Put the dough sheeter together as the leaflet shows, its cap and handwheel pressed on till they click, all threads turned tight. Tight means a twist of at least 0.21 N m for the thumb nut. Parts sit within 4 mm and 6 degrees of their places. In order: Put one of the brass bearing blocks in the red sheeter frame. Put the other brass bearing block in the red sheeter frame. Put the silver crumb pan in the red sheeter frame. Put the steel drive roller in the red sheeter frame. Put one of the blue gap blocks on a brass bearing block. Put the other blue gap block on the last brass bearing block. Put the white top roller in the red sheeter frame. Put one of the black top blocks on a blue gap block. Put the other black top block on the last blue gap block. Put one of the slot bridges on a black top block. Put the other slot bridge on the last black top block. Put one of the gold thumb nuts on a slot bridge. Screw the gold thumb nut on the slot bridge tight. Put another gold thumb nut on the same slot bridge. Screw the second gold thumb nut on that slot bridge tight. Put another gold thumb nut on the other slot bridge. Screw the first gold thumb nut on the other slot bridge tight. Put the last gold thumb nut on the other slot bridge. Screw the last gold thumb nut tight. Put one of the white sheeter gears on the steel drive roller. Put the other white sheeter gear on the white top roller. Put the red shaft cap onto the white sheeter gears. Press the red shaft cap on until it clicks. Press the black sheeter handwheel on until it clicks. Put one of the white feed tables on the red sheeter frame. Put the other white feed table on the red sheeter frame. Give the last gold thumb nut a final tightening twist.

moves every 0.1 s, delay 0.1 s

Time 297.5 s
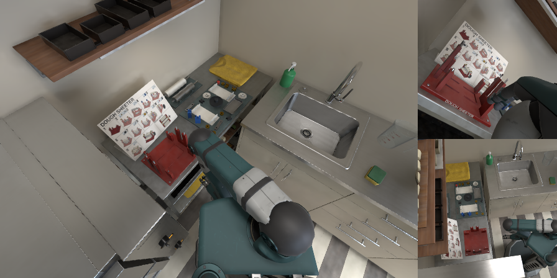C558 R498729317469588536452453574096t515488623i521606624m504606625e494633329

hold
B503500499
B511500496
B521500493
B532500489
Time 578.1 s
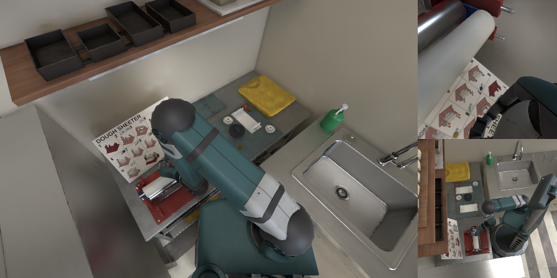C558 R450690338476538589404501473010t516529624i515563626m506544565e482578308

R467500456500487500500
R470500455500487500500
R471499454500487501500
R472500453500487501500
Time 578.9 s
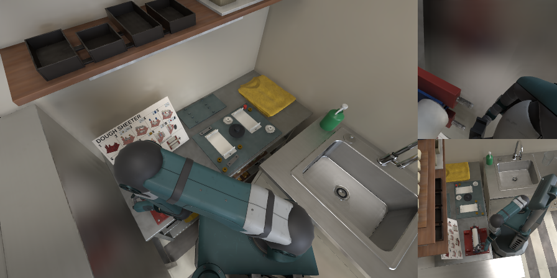C558 R425695304447537576418501443010t515528624i516563625m506544565e468581285

hold
hold
hold
R500504499496501498500
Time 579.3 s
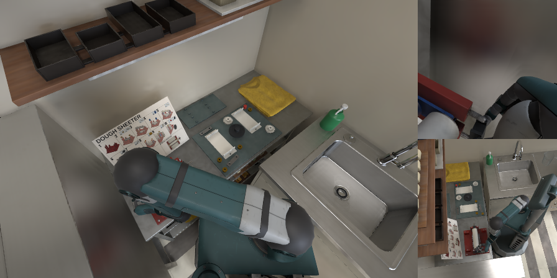C558 R425698303446537576419501442010t514528624i516563625m506544565e465587284

R500507498493502496500
R500506498494501497500
R501505498497501498500
R501505499499500499500
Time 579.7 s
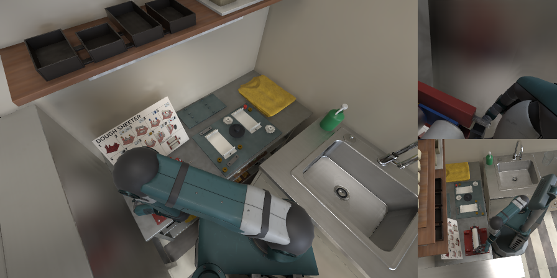C558 R425701302449545574418500443010t514528624i516563625m506544565e466586283

R500505500
Rt502506499
hold
hold
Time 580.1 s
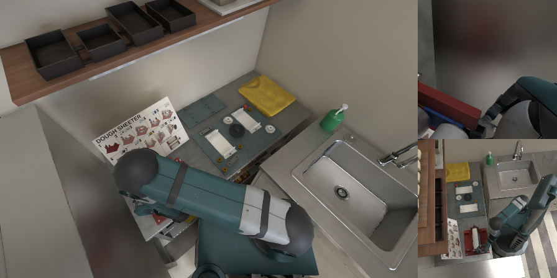C558 R425703302450545573418500443011t514528624i516563625m506544565e465587283

Rt501503499i500497499
Rt499500500i500499500
Rt499498500i500502500
Rt499496500i500504500
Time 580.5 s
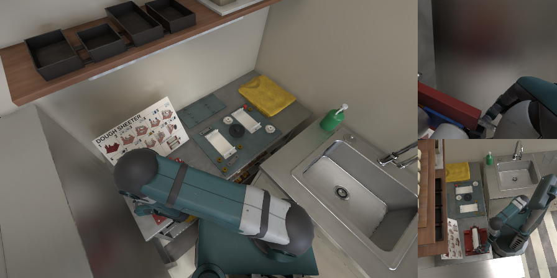C558 R425703302450545573418500443012t514527624i516563625m506544565e465587283

Rt500496500i500504500
Rt501498500i500504500m500500502
Rm500499505
Ri500502500m500499505
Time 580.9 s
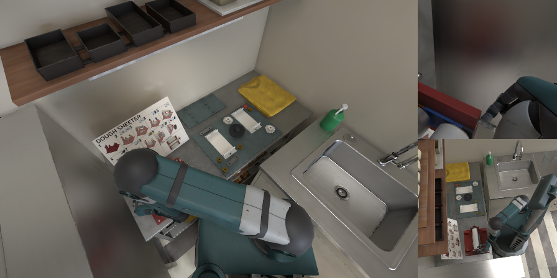C558 R425703302450545573418500443018t514524624i516568625m506544566e465587283

R500497500m500500505
R500491500m500499503
R499481501m500500502
R500471501t501500500m500500502
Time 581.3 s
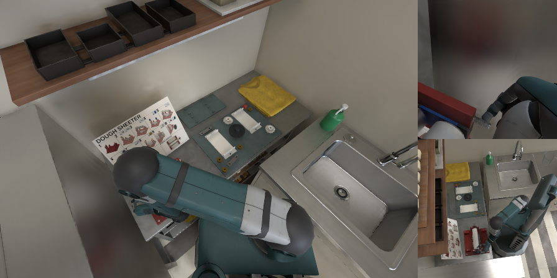C558 R425700302450545573418500443018t514524624i516570625m506543572e466585283

R501473500
R501486500
hold
hold
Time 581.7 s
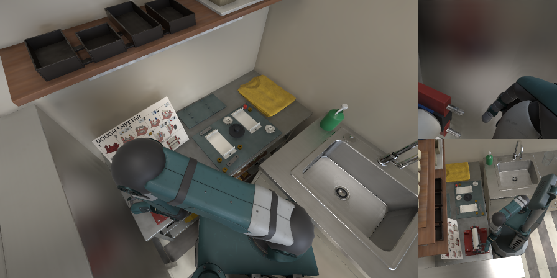C558 R425691302450545573418500443018t515524624i516570625m506543574e470575282

hold
R514498518498506499500
R527496536495512498500
R533496544494515498500
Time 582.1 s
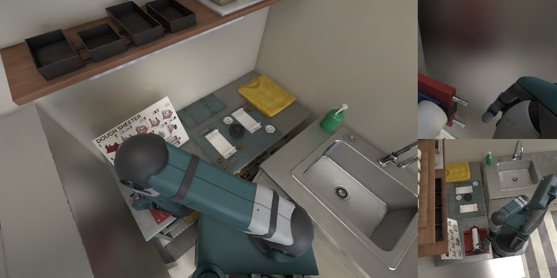C558 R429691307455548575414500448018t515524624i516570625m506543574e471575285

R535498544495515498500
R536499543495516498500
R538499542494516499500
R541499541494516499500
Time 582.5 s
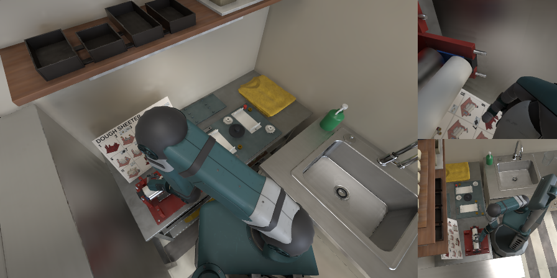C558 R445690325474556579405499469018t515524624i516570625m506543574e479570297

R543499539494517499500t500501500
R545499536494517499500
R547499533495517499500
R549499531495517500500
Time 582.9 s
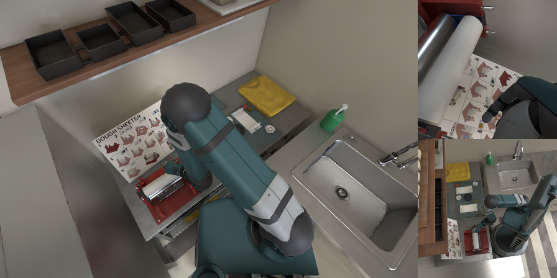C558 R464690341494563577400498494017t515524624i516570625m506543574e489567308

R550499528494518500500
R551499525494518501500
R554499522494518501500
R555499519494518501500
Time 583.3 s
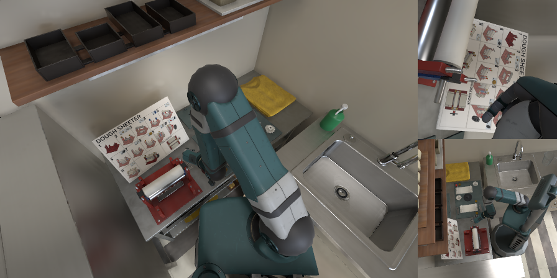C558 R486690351513570570402498520017t515525624i516570625m506543574e502564317

R555499516493519500500
R552499513488518498500
R549498511483517496500
R548500507486517498500
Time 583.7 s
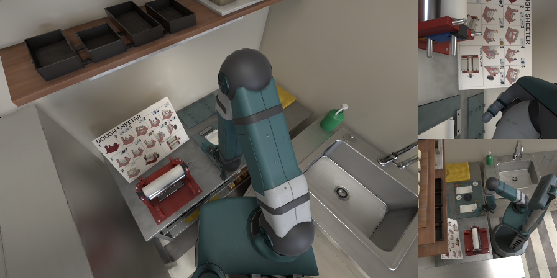C558 R508691357530579553411504545017t515525624i516570625m506543574e517559321

R547506504493516501500
R541521503503515503500
R534536502509512504500
R522547501507507502500
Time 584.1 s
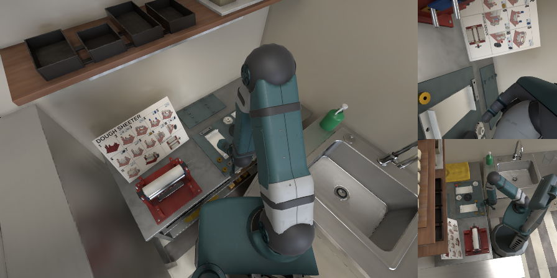C558 R527697358538583541423504564017t515525624i516570625m506543574e528559325

R511554500503503501500
R504557499
R501553499
R500532500
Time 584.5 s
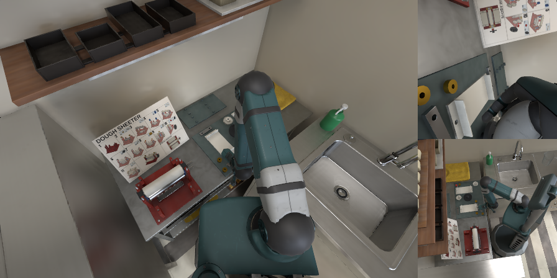C558 R531720358539582542427500568017t515525624i516570625m506543574e530586342

R500510500
R499500499500500500500
hold
R500500500
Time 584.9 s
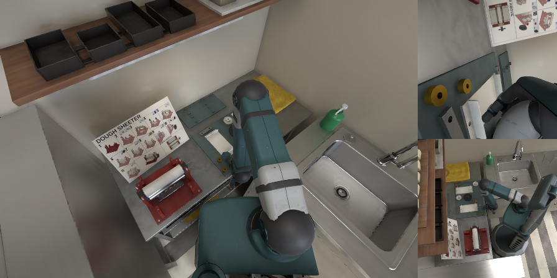C558 R531725358539581543427500568017t515525624i516570625m506543574e529596344

hold
R501506501
R504517504500501500500
R505524506500502500500
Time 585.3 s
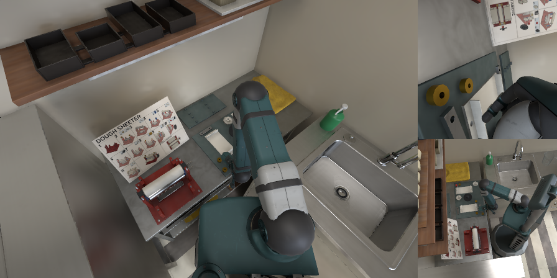C558 R532727359540581542427500568017t515525624i516570625m506543574e530597345

R505523506
R504518504500501500500
R503513503500501500500
R502507502
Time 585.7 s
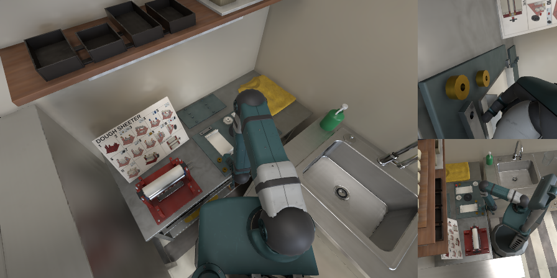C558 R534736361541581541429500570017t515525624i516570625m506543574e531606346

hold
R500501500t500499500
Rt500504500i499496500
hold
Rt501505500i500495500
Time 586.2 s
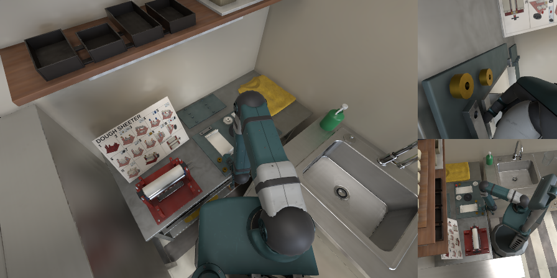C558 R534738361541581541429500570015t514526624i515569625m506543574e532608347

Rt501504500i501494500
Rt501504500i501494500
Rt501504500i501494500
Rt501499500
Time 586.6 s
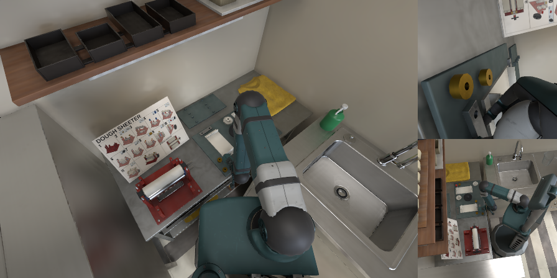C558 R534737361541581542429500570009t515530624i515565626m506543574e532608347

Rt501503499i501494498
Rt501507498i501492497m500500497
Ri501493498
Rt501508498m500500497
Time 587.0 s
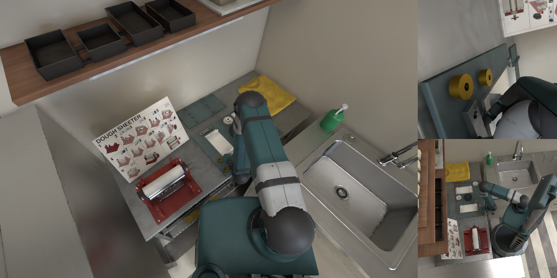C558 R534737361541581542429500570008t515530624i515563625m506543572e532608347

Rm500500497
Rm500500497
R500499500
R500493500i501493498m500500497
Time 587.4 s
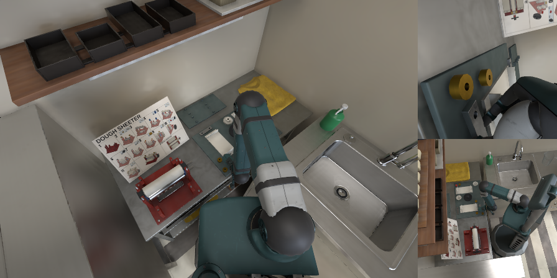C558 R534737361541581542429500570008t515530624i515563626m506543569e532608347

R502485503t501506499i501494499m500500497
R512480512500504500500t500504499i500495499m500501498
R523480523500507500500i501495499m500501500
R533487532500509500500m500500502
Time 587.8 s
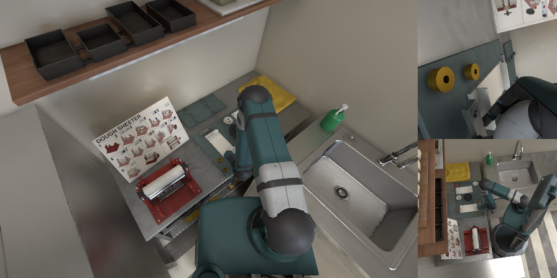C558 R537731365542581540432500573009t515530624i515563626m506544566e534602346

R539495536500511500500t500505499
R542499536500511500500t500506499i500494498m500500501
R543501533500510500500t500507499i500493498m500500499
R539509527500509500500t500508498i501493498
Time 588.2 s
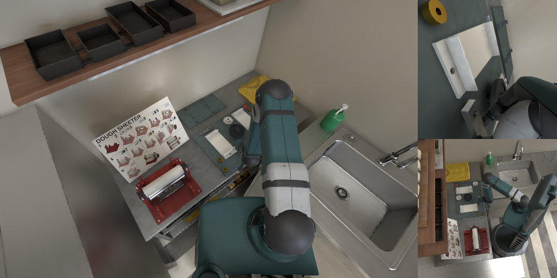C558 R554729380548582533444500583009t515530624i515563626m507544567e546596345

R531517521500507500500m500501498
R518518512
R506515503t500507498
R500509499
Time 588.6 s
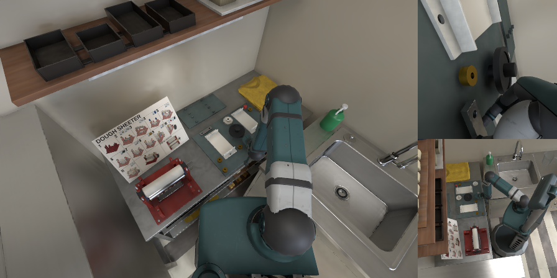C558 R565736387550582528451500587009t515530624i516563626m507545565e555602345

hold
hold
hold
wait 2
R500501499501499499500
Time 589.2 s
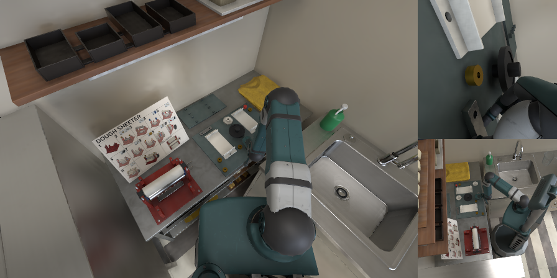C558 R565737387550581529451500587009t515530624i515563626m507545565e555604346

R500502499504496495500
R499503498506492490500
R499504498508491487500
R499504498509492488500
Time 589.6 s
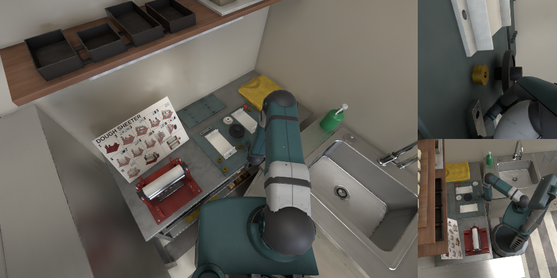C558 R565738387556574538444500583009t515530624i515563626m507545565e555607347

R499503498505495492500
hold
hold
R500501500500500500500
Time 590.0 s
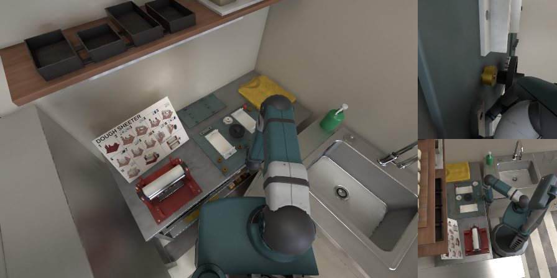C558 R564738387559566546439500579009t514530624i515563626m507545565e554612347

R500500500
hold
hold
hold
R500500500
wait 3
Rt502507498m500500499
Rt501503499i500497499
Rt499500500i500501500m500500501
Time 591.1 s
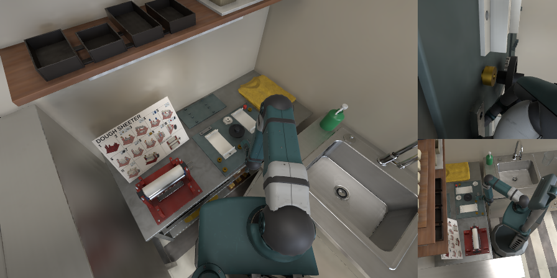C558 R564738386559566546439500579009t515530624i515563626m507545565e554612347

Rt500498500i500502500m500500501
Rt500496500i500504500
Rt500494500i500506500m500500502
Rt500496500m500498504
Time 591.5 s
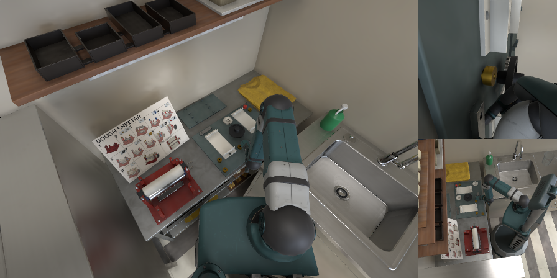C558 R564738386559566546439500579014t515527624i515566626m507545566e554612347

Ri500502500m500500503
Rt501500500m500500505
R499497499m500500505
R497492498500499500500m500499504
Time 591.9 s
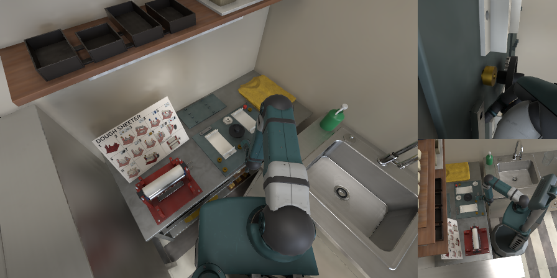C558 R564738386559566546439500579018t515524624i515570626m507544571e554612347

R494482495m500500502
R491473492500498500500
R492477493
R496489497
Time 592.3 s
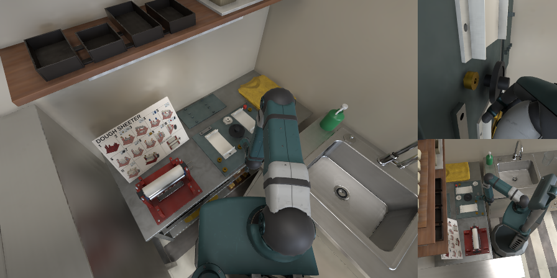C558 R561729384558566548437500578018t515524624i515570626m507544574e552605347

hold
hold
R501500500500501501500t500499500i500501500
R503499500501508510500t500495500i500504500
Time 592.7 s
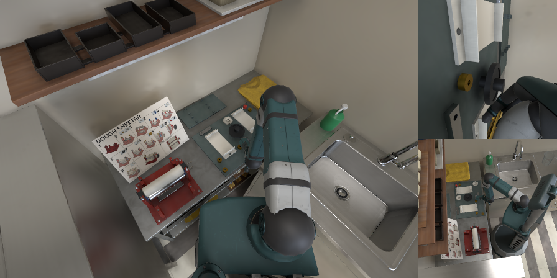C558 R561728384558566548437500577018t515524624i515570626m507544574e551602346

R504498501501515520500t500494500i500505500
R505497501501518524500t500492500i500508500
R506497501501518524500t500496500i500504500
R506497501501519524500t500491500i500509500
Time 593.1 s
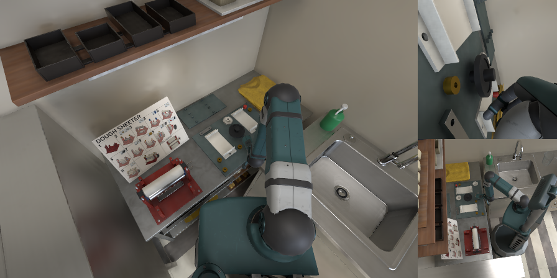C558 R562727384546581537458483589028t515517624i515577626m507544574e554600346

R506497501501519524500t500496500i500504500
R507498500502519524500t500490500i500509500
R507498500503519524500t500495500i500504500
R506498500503520524500t500491500i500509500
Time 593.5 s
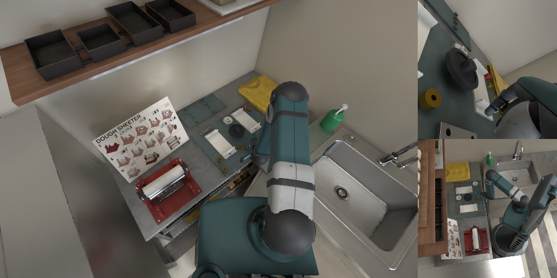C558 R564727383523593529493471596041t515509624i515585626m507544574e558597344

R507498500502519523500i500505500
R507499500503519523500t500492500i500508499
R507499499503520523500t500493500i500506500
R507500498503520523500t500494500i500506500
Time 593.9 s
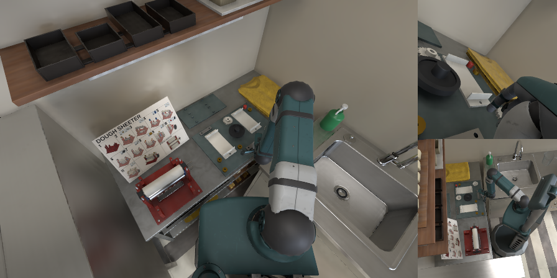C558 R566726384498595530532472591054t515500624i515593625m507544574e561596344

R507499499504520523500t500495500i500505500
R506500499504520523500t500496500i500504500
R506500498504520523500t500495499i500505499
R507500498504520522500
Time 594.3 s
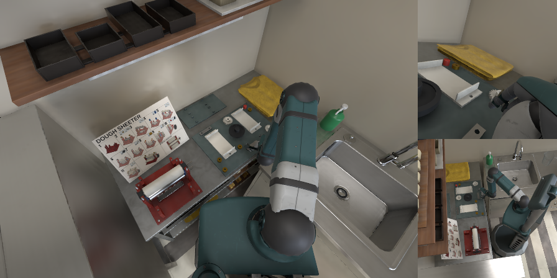C558 R567726383476589539565485574065t515493624i515601625m507544574e564597343

R506500498504519521500
R504500499502512513500
R502500499
hold
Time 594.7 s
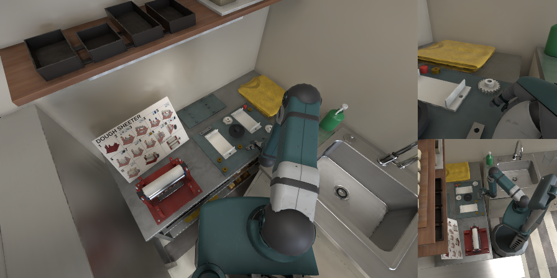C558 R569726383465580549582500558068t515490623i515603624m507544574e566598343

hold
R498511503500499500500
R495522506
R494525506500498500500
R495521505
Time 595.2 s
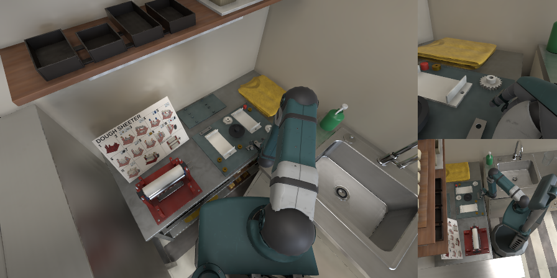C558 R568730384465580549581500559069t515490623i515603624m507544574e566602344

R496515504500499500500
R498509502500499500500
R499504501
R500502500
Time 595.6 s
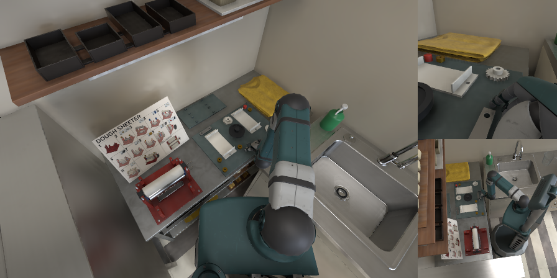C558 R566737386464580548580500560069t515490623i515603624m507544574e565609345

hold
Rt500508501i500495501
hold
Rt500507500i500494500
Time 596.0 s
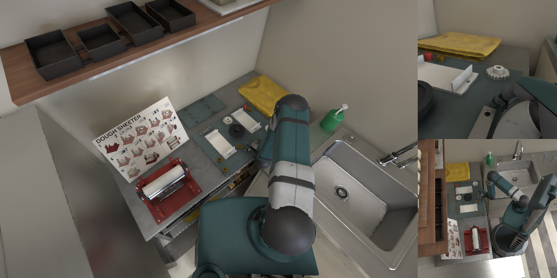C558 R566738386464580548580500560066t515492624i515602625m507544574e564610345

Rt500501500i500495500
Rt500504501i500497501
Rt500509502i500494502m500500497
Rt500511502i500493502
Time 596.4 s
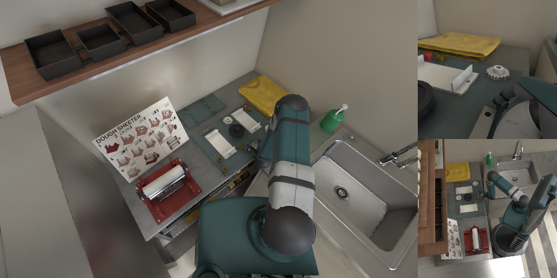C558 R566738386464580548580500560061t515495624i515598625m507544574e564610345

Ri500492501m500500497
Rt500508501m500500497
Rm500500497
Rm500500497
